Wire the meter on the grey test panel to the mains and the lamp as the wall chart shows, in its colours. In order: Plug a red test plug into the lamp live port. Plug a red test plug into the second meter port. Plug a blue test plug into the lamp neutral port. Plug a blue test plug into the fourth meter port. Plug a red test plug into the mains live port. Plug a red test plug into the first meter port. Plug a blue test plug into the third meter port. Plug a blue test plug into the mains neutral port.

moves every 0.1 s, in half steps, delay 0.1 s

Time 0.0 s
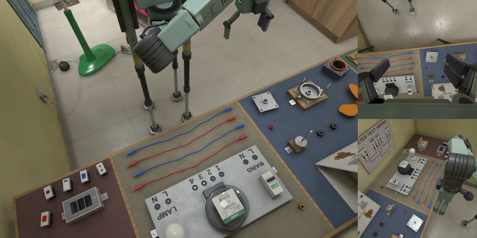C560 R551629407500600500594500533120e481609367

hold
B500499500
B500495500
B501490500
B502485500
B502481500
B502476500
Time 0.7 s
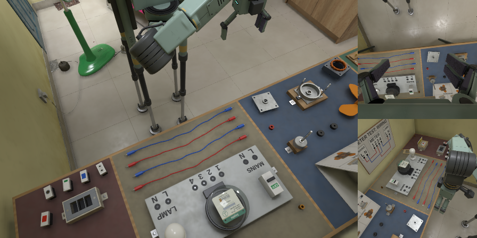C560 R547629406500600500594500533120e478609365

B503472500
B504468500
B504464500
B504462500
B504459500
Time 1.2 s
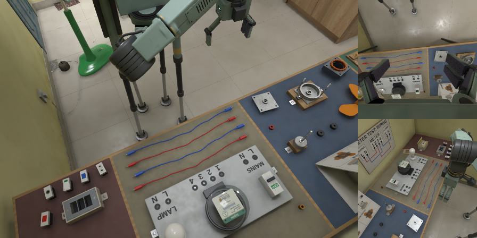C560 R534629399500600500595500533120e464609359

B504458499
B504456499
B505455500
B505455500
B505455500
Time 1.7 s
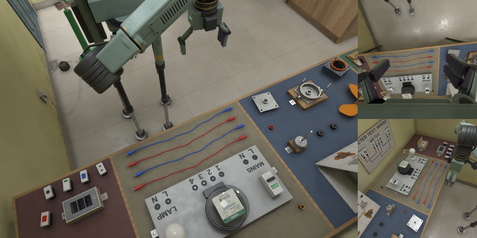C560 R513629390500600500595500533120e443609349

B504456500
B504458500
B504460500
B504462500
B504464500
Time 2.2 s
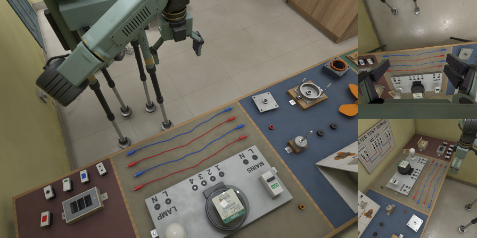C560 R493629380500600500595500533120e423609340

B503469499
B503473500
B503477500
B502482500
B501486500
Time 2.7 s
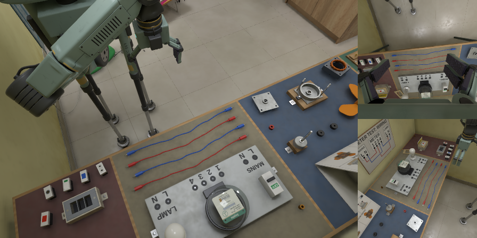C560 R478629373500600500595500533120e408609333

B501491500
hold
hold
hold
hold
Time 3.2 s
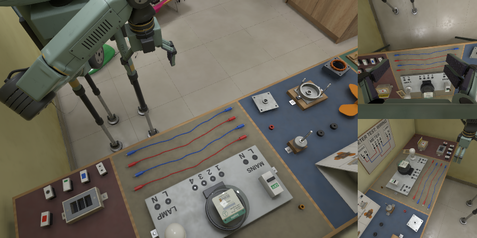C560 R474629372500600500595500532120e404609331

hold
hold
hold
R498510489500506500496
R495520474500514500487
R489536457498524500500
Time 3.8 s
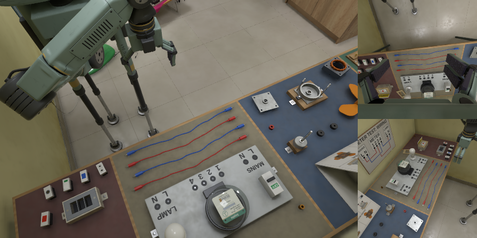C560 R474630371500600500595500531120e404609331

R486548442498530502481
R486556433498536502500
R486556431498536502487
R484556431498538502500e443508506
R486556431498538500484e441490516
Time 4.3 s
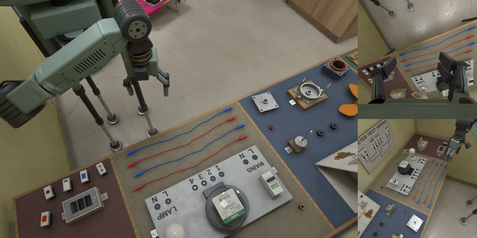C560 R471643354498600499600502501091e390616329

R485558429496538499500e448498513
R484556431496536501484e464512504
R485558429496538501500e469518501
R487558430496538501483
R486556431496538499500
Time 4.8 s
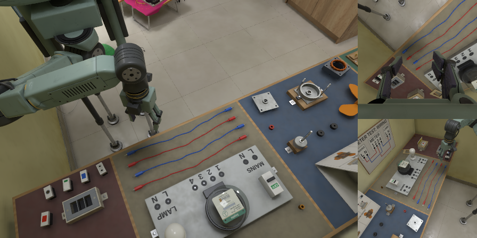C560 R467657338497600497595502470068e381617331

R486556431496538499486
R484558431496538499500
R484558431498538502484
R484556431498538502500
R486556431496536501484
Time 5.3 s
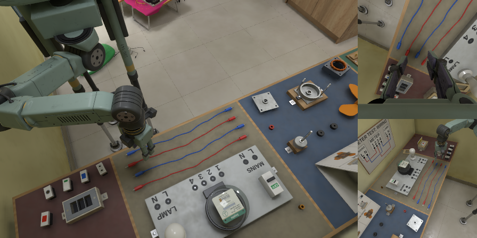C560 R463672320495600497579502439045e377623330

R487558430496538501500
R488558434496536501490
R488562444496536499500
R490562461496530499500
R495556476498524500500
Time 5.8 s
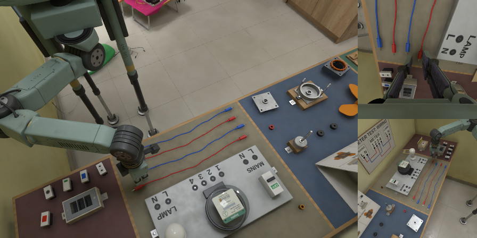C560 R459688303493600496555501416024e377628329

R502540492498514500500
R502520500498508500500
R500506502
hold
R500500500
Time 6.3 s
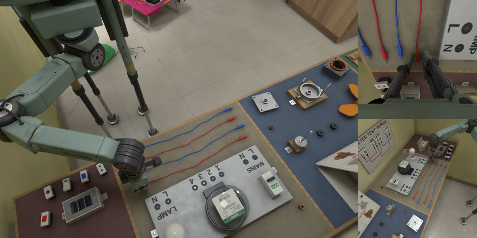C560 R459697300492600496543500410024e377632328

R500502500
R500510500
R498520500
R498532500
R498536502
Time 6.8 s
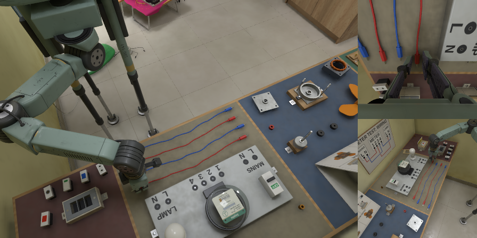C560 R459700300492600496544500410024e377633328

R500530502
R500522500
hold
R500506500500500502476
hold
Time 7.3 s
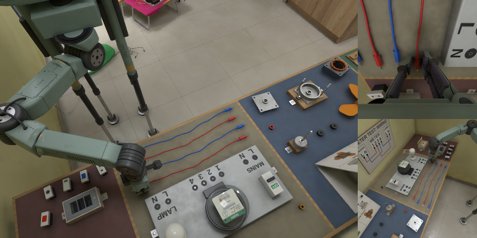C560 R458705300493600496544499410024e376636327

hold
hold
hold
hold
hold
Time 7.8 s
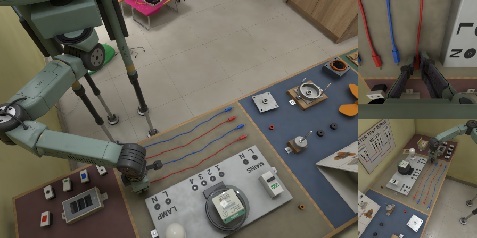C560 R459705299492600495543499410013e377636327

hold
R500490502499504496500
R502476502496510489500
R506468501490518481500
R510470500487522477500
R513474499485524474500
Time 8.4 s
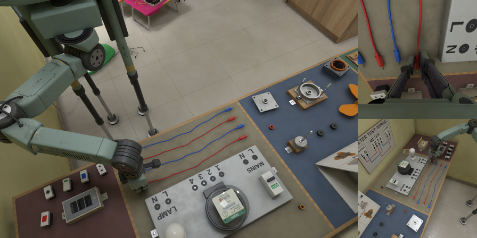C560 R459701300499600492537493407013e373635329

R515478499485524474500
R516478500485524474500
R515478499485524474500
R515478499485524476500
R514480501485524476500
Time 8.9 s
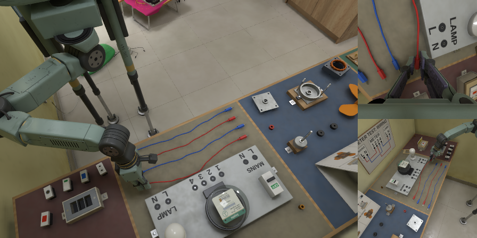C560 R463695300518595476512474404013e363635333

R515484499485524474500
R515486499485524474500
R516488500483524474500
R516490500483524474500
R515494499485524474500
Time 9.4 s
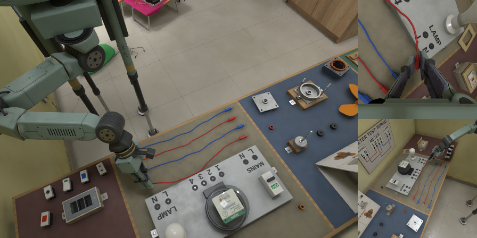C560 R467690299531585458483461409013e358638336

R516496500485524474500
R518496500485524476500
R518498500485524476500
R516498500483526474500
R516498500483526474500
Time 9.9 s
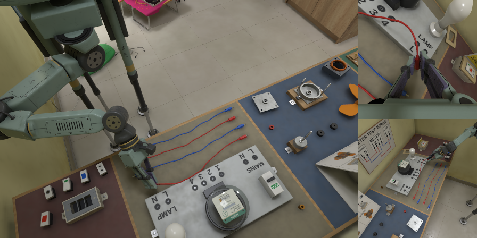C560 R471689299538570440455457422013e358646335

R516498501485524474500
R518498500485524474500
R516500500483524476500
R516500500485524476500
R514498501487524477500e541508480
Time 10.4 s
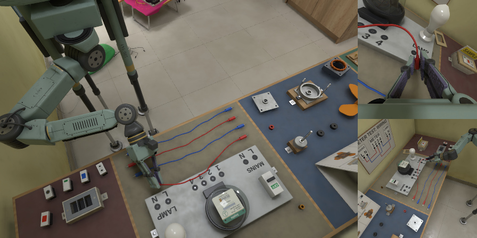C560 R475689299537552423430460441013e364658332

R514500503488520479500e555420471
R514500503486520481500e583344469
R513498499486522479500e607336478
R513496497487526477500e618380487
R515496497487526475500e612436492
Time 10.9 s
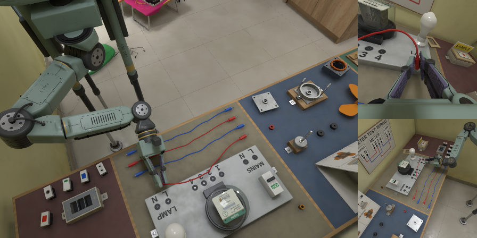C560 R479689299529534411413470460013e381637325

R515498497485526474500e600478491
R514500493485526474500e590500493
R512504484487524477500e577512496
R509510467487522477500e562514497
R506512456490518481500e543512499
